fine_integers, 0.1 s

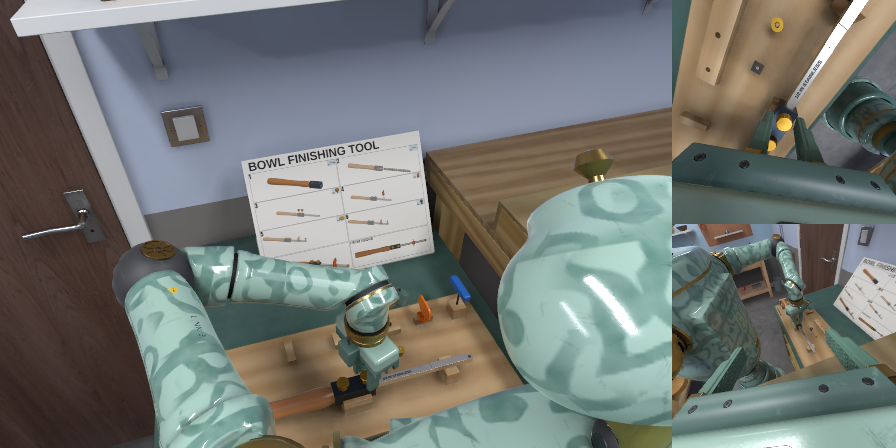R 310 -269 1269, 1 91 -40, 100 1 4, 110. L 371 131 946, 0 0 -100, -86 -51 0, 29. Base. Camera -77 180 1664, 77 -2 -64, -5 -100 -3
30990,-26932,126859,-14909,-15409,-10120,11000,37058,13127,94592,-27253,15616,85,2945,0,0,0

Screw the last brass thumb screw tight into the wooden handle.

30998,-26960,126851,-14910,-15413,-10120,11000,37024,13093,94558,-30297,8302,-47,2945,-6,1,1
